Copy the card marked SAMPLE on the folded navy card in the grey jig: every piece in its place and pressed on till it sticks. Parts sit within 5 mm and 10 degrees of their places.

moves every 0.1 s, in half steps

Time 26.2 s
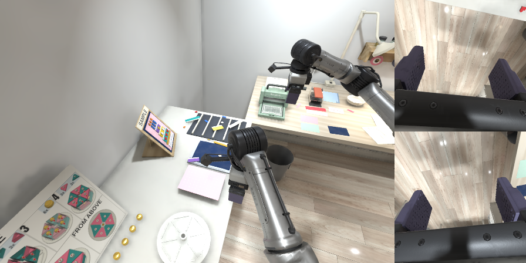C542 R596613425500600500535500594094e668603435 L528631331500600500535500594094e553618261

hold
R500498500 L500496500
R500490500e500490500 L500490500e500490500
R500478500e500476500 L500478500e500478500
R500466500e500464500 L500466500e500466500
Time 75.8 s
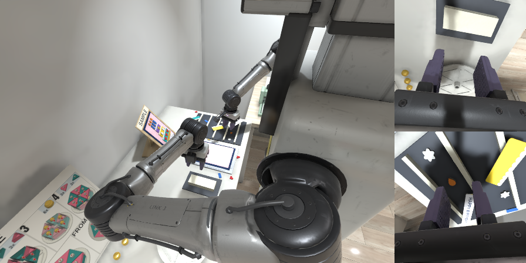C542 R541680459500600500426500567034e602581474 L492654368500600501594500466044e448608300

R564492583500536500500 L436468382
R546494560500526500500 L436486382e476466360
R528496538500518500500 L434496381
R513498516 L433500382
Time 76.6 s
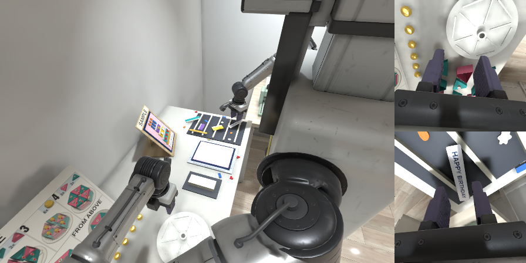C542 R552678473500600500442500581034e613577471 L467649323500600500594500465044e447595244

L477500461
L488500483
hold
hold
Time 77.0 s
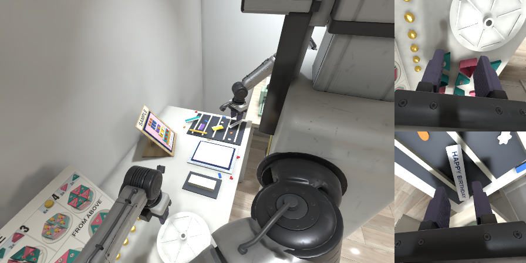C542 R552678473500600500442500581034e613577471 L464649317500600500594500466044e449594238

hold
R498506499
R498514499
R498524499
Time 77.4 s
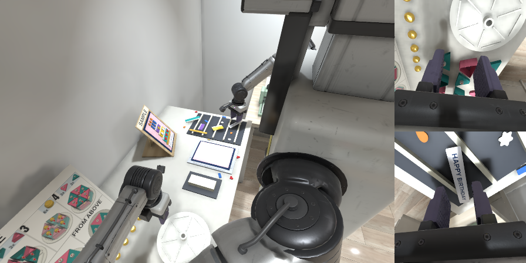C542 R552680473500600500442500581034e612578472 L464649318500600500594500466044e449594238

R500532500502502501500
R500538500
R500536500
R501528498
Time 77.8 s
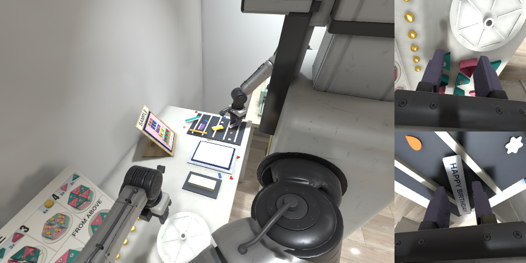C542 R552687473500600500442500582034e607580473 L464649318500600500594500466044e449594238

R500518500
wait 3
R502500501500500500466
R500500500
hold
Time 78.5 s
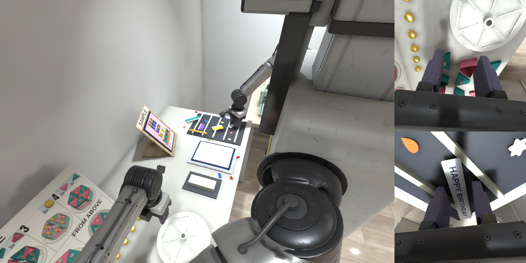C542 R552689473500600500442500582034e606581473 L464649318500600500594500466044e449594238

hold
hold
hold
hold
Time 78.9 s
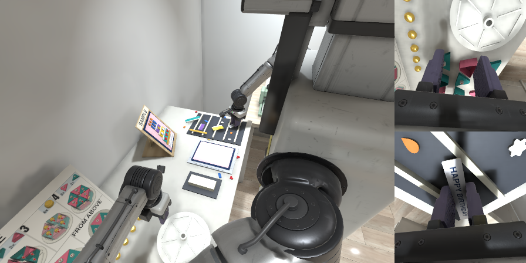C542 R552689473500600500442500582019e606581473 L464649318500600500594500466044e449594238

hold
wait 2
R500490500
R501478498
R498468490500496500500
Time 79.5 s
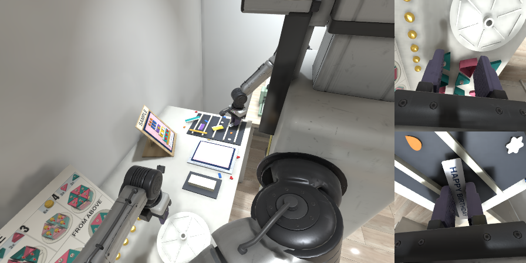C542 R552686473500600500442499582019e607580473 L464649318500600500594500466044e449594238

R493466474500492500500
R483476445500486500500
R476490419498478499500
R469500395498472499500
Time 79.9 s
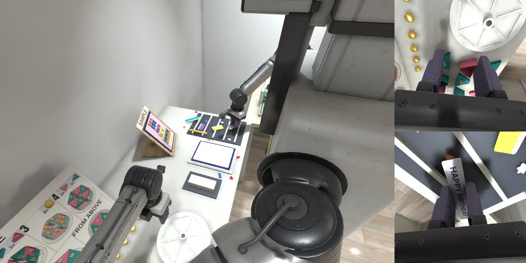C542 R548682460500600500432500574019e608580473 L464649318500600500594500466044e449594238

R466502383500468500500e441518516
R465500377500466500500e423524515
R462498377500466500500 L500500500
R467500376498466499500
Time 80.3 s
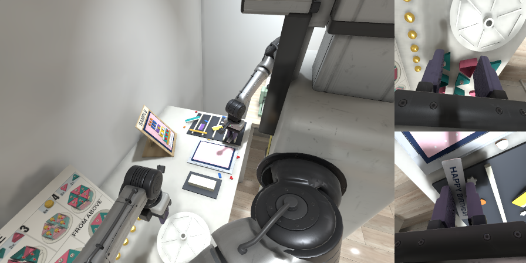C542 R541682435500600501417500556019e594585476 L464649318500600500594500466044e449594238

R465502377500468500500
R468504387500470500500
R469508401500474500500
R480512430497480500500
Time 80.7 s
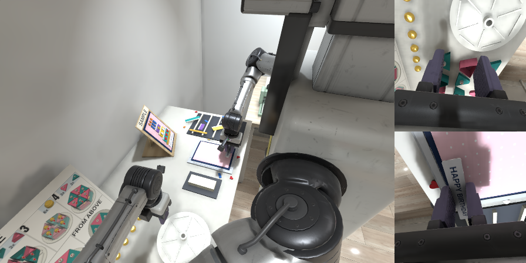C542 R535683413500600501407500538019e572595475 L464649318500600500594500466044e449594238

R488512457497488500500
R497508482500494500500
R499502494
hold
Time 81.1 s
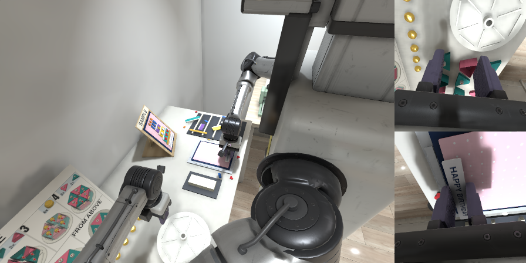C542 R534684409500600500406500534019e566599473 L464649318500600500594500466044e449594238

hold
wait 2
R500504500
R499510502
R500518500
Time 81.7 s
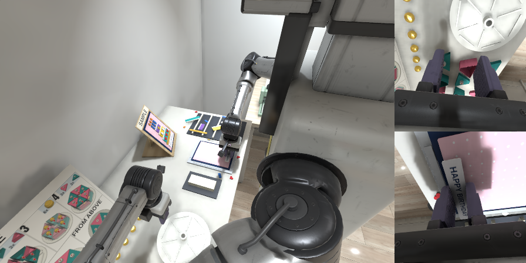C542 R534685409500600500406500534019e566600473 L464649318500600500594500466044e449594238

R500522500e491506498
R500522500
R499518502
R500512500
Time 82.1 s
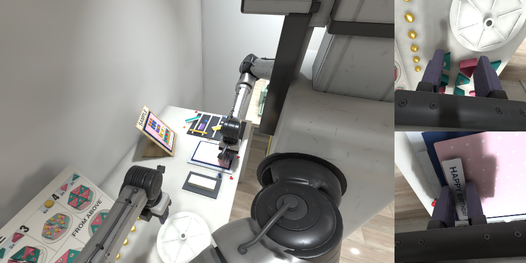C542 R534690409500600500406500534019e565601472 L464649318500600500594500466044e449594238

hold
R501504498
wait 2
R503504500500500500515
R502504501500500500505
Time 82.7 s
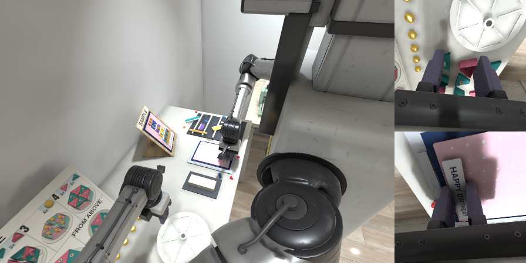C542 R534690409500600500406500534019e565601472 L464649318500600500594500466044e449594238

hold
R501504498
hold
hold
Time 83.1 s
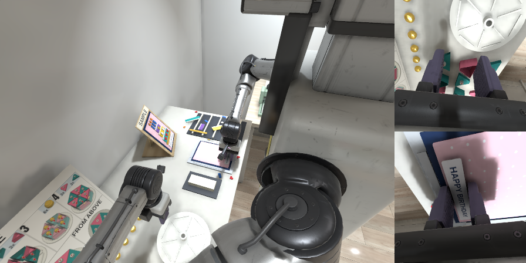C542 R534690409500600500406500534024e565602472 L464649318500600500594500466044e449594238

hold
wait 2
R500490500
R499476502
R498464509504500498500
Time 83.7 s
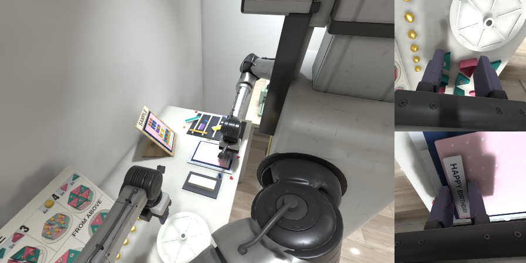C542 R534687410500600500406500534024e565601472 L464649318500600500594500466044e449594238

R495460519508500496495
R486470543519498495500
R479484568530496491500
R474494590541494487505e464478500
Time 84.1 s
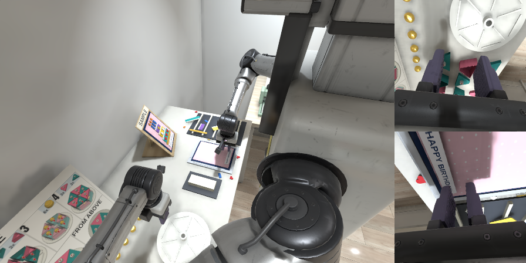C542 R531682420505599516405499532019e565596474 L464649318500600500594500466044e449594238

R470494601548494485500e460484496
R470492601548494485500e464490494 L500500500
R474492590544496484500e481506495
R480494566533496488500e490508497
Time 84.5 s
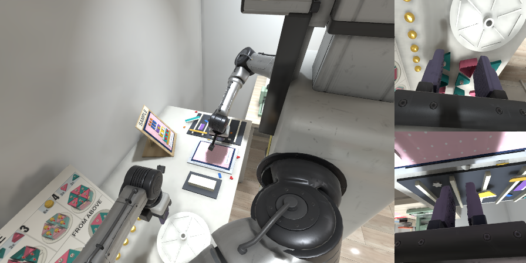C542 R525680439514588546404500529019e559594473 L464649318500600500594500466044e449594238

R486496543522498492500
R494498521
hold
hold
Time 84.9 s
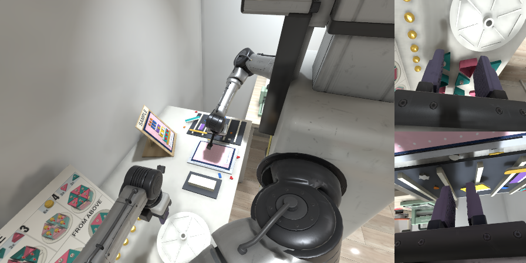C542 R524680443515584552404500528019e558595473 L464649318500600500594500466044e449594238

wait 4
R502502501
hold
hold
hold
R498500499502502501509
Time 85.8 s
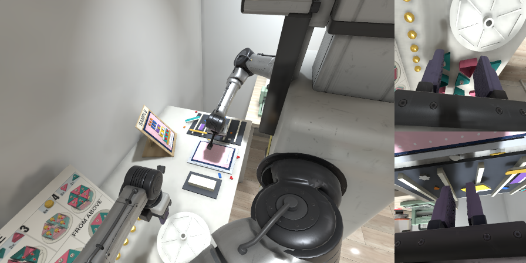C542 R524680443515584552404500528019e558595473 L464649318500600500594500466044e449594238

R497500500502504501500
R497500500500508500500
R499500502500508500500
R499504502500508500500
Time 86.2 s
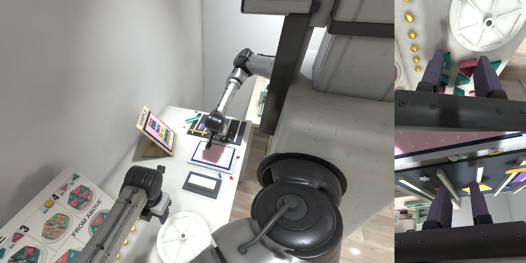C542 R524680443517584552405500532028e557595472 L464649318500600500594500466044e449594238

R497510500500508500500
R497522500500508500500
R497532500500506500500
R500538500500504500500
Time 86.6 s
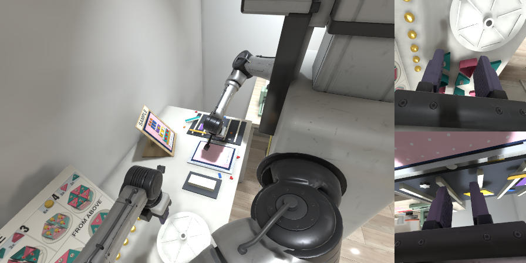C542 R523685444520584551407500537028e556598471 L464649318500600500594500466044e449594238

R500536500
R500528500
R498518499
R500508500
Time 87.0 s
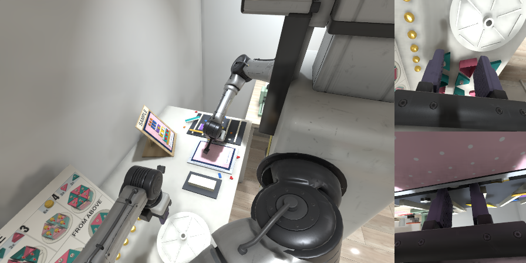C542 R523690443520584551408500538028e554601470 L464649318500600500594500466044e449594238

hold
hold
R500500500500500500472
hold
hold
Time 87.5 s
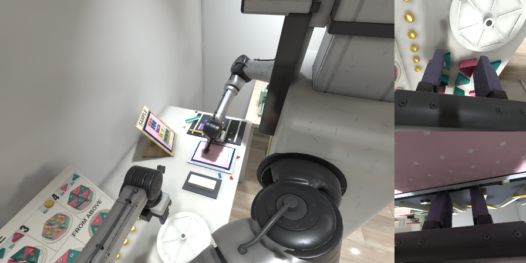C542 R523691444520584551408499538028e554601470 L464649318500600500594500466044e449594238

hold
hold
hold
hold
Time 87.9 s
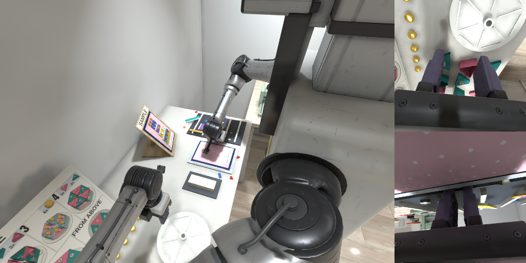C542 R523691444520584551408500538012e554601470 L464649318500600500594500466044e449594238

hold
hold
hold
R498490499
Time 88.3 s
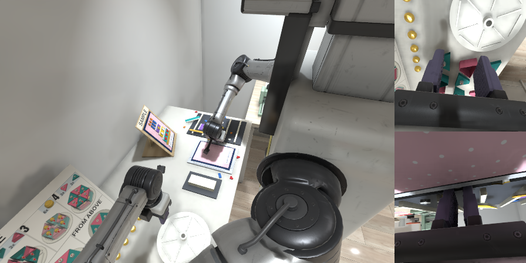C542 R523691444520584551408500538012e554601470 L464649318500600500594500466044e449594238

R498476499
R498460493
R499450492
R493456479500502500500e490482502
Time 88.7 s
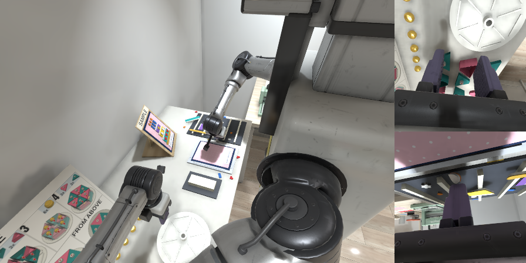C542 R523682443520584551408499538000e556598471 L464649318500600500594500466044e449594238

R485472455500504500500e465498490
R473488422500506500500e438518475
R466496398501510498500
R463500386500510497500
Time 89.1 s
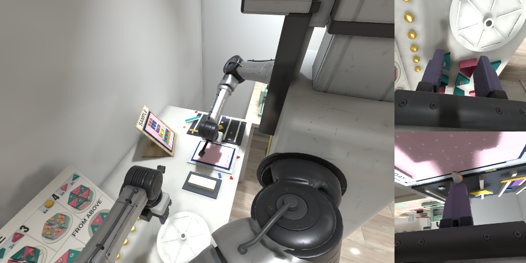C542 R518679426523583550410500543000e545601467 L464649318500600500594500466044e449594238

R462500382498510499500
R462500382500510500500e413544430
R461498379500510500500e399524419
R460498378500510500500e389500411
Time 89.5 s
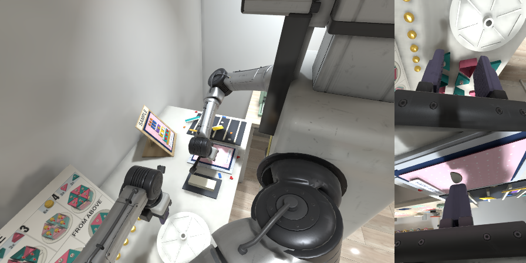C542 R510679401527584548413500549000e526609452 L464649318500600500594500466044e449594238

R460498381500510500500e402502405
R465498390500510500500e417500408
R471498402500510500500e431496414
R475498429e453496437
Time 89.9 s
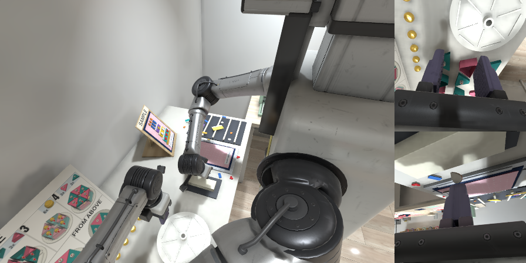C542 R503679380530583546417499555000e508608433 L464649318500600500594500466044e449594238

R485500455499504502500
R495500481
R499500494
hold
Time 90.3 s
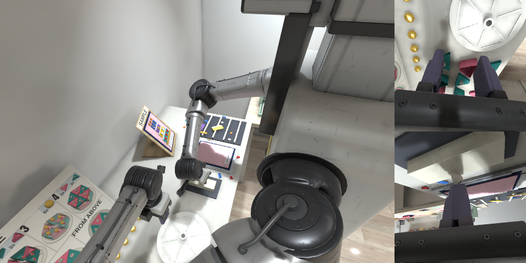C542 R501679376530584546417499556000e505609428 L464649318500600500594500466044e449594238

hold
hold
hold
hold
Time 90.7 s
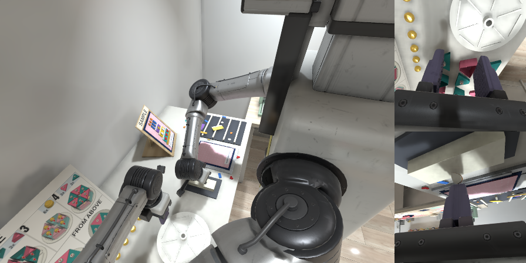C542 R501679376530584546417499556000e505609428 L464649318500600500594500466044e449594238

hold
hold
R500502500
R500504500
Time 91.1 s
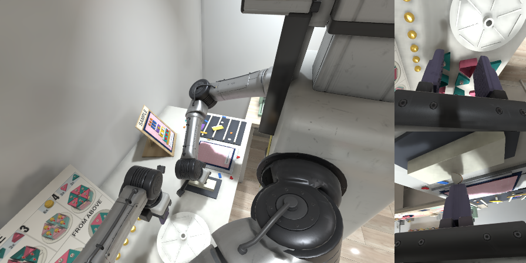C542 R501679376530584545417499556000e505609428 L464649318500600500594500466044e449594238

R500508500
R500510500
R500510500
R500506500500500500528
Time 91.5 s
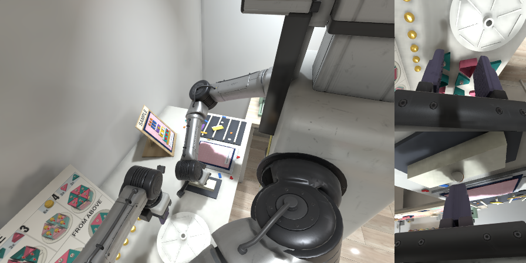C542 R501681376530584545417499556000e505610428 L464649318500600500594500466044e449594238

R500504500
hold
hold
hold
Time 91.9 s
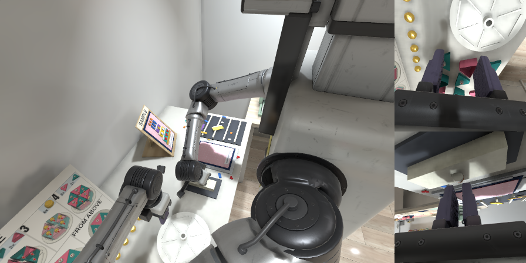C542 R501681376530584545417499556015e505610428 L464649318500600500594500466044e449594238

hold
hold
hold
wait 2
R500496500497498500500
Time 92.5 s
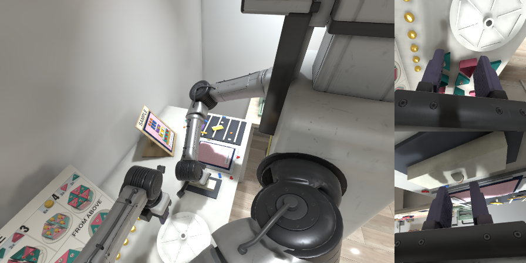C542 R501681376530584545417499556028e505610428 L464649318500600500594500466044e449594238

R499492502493496502472
R499492504482492506500
R499496507470488512500
R498498509461484517500
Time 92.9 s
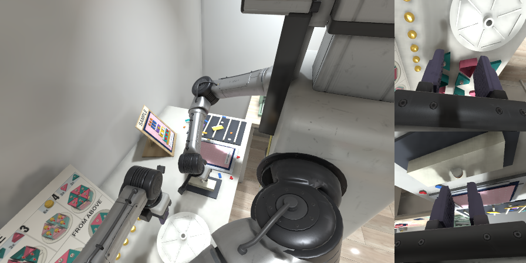C542 R501680376522592534413502550017e508608433 L464649318500600500594500466044e449594238

R497496510454480522500
R497494507453480524500
R497494507458482523500
R498496506471488517500
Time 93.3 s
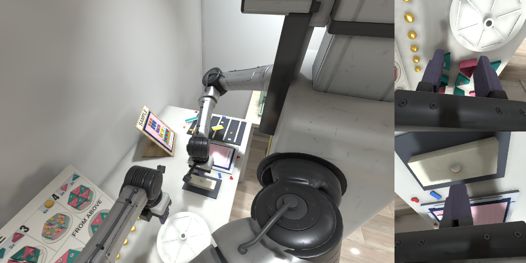C542 R500679378504600506407501537000e519606448 L464649318500600500594500466044e449594238

R499498502481492511500
R500506500491496505500
R500514500
R500524500e498506496
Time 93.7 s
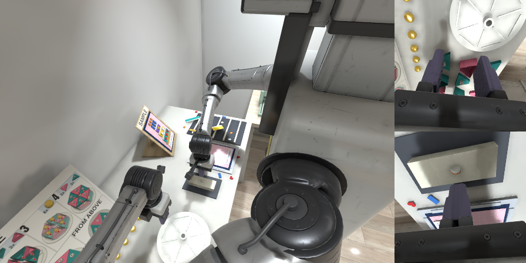C542 R500680378500600500406500535000e524606452 L464649318500600500594500466044e449594238

R500528500
R500524500
R500516500
R498508499
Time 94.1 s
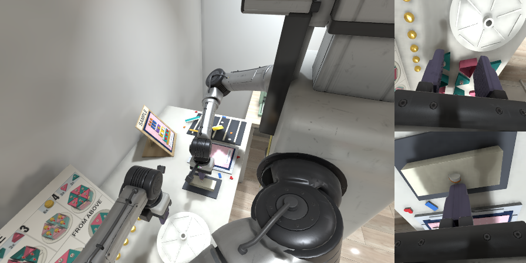C542 R500685378500600500406500535000e523608451 L464649318500600500594500466044e449594238

R498502496
R498500493
R498500493
R498500493
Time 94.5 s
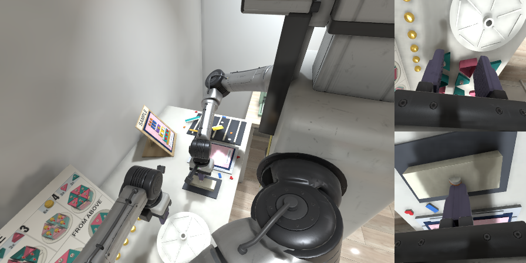C542 R500685377500600500406500535000e523609450 L464649318500600500594500466044e449594238

R498500493
R498500493
R498500496
R498496499
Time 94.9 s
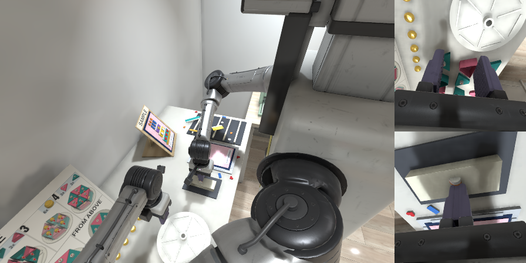C542 R499685376500600500406500535000e522609449 L464649318500600500594500466044e449594238

R498492499500500500530
R500480497
R499470494
R498462496
